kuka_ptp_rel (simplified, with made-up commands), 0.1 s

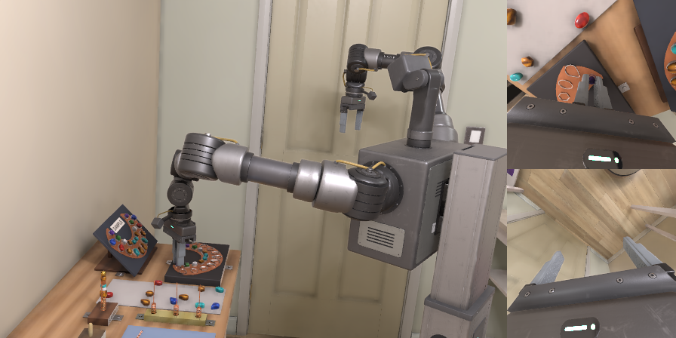R joints -24 147 28 87 -83 50 117, 479 -445 384, 0 0 -100, 0 100 0, 110. L joints 101 34 -118 83 -69 12 35, 584 328 43, -1 0 -100, 97 -24 -1, 11. Torso joints 691. Base. Camera -429 1326 670, 59 -77 -23, -78 -62 7

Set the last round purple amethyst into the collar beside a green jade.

L: PTP_REL {A1 -0.15, A2 0.01, A3 -0.05, A4 -0.21, A5 0.12, A6 -0.03, A7 -0.20}
L: GRIP(0.0)
